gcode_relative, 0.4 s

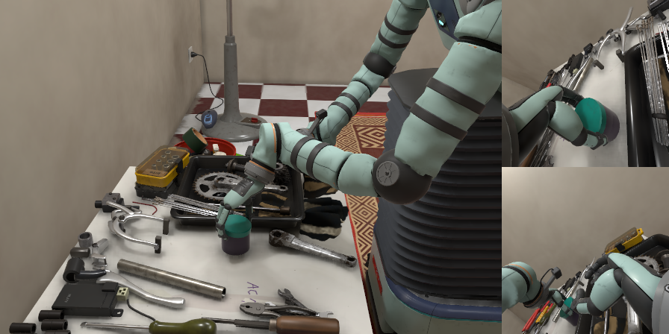R 505 -37 496, 17 99 0, 99 -17 0, 12, tips 14 22 90, 15 57 91, 6 36 62. L 577 149 409, 0 0 -100, -71 -71 0, 59, tips 16 -4 105, 18 -77 106, 2 -75 105. Camera 483 937 969, 7 -88 -46, -100 -8 0

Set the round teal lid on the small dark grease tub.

T1 G91 G1 X0.0 Y0.0 Z0.0 A0.0 B0.0 C0.0 S12.3
T2 G91 G1 X-0.2 Y-0.3 Z1.8 A-0.1 B0.1 C0.8 S66.9
T2 M100 (thumb) 0.1 8.5 -0.2
T2 M100 (index) 0.2 -7.6 -0.2
T2 M100 (middle) -0.1 -6.9 0.1
